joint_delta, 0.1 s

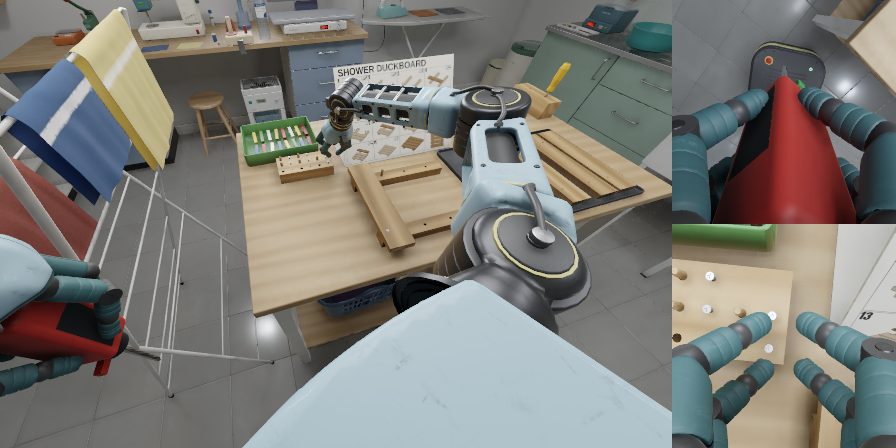R joints 92 71 -103 77 -103 56 -55, 584 -526 94, 43 -18 -88, -40 -92 0, 15, tips 19 -15 131, 19 16 131, -19 15 131, -19 -15 131. L joints 111 35 -77 118 -62 103 10, 331 74 300, 0 0 -100, 20 -98 0, 16, tips 20 16 129, 19 -17 129, -19 -16 130, -19 18 130. Torso joints 739. Base. Head -46 52. Camera 107 -56 553, 43 -44 -78, -71 -70 0

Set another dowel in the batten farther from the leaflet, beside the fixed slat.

R480395515369541485436499t500500500i500500500m500500500r500501500 L501500501500502501501485t498470482i500544467m500545462r500455467 B500500500
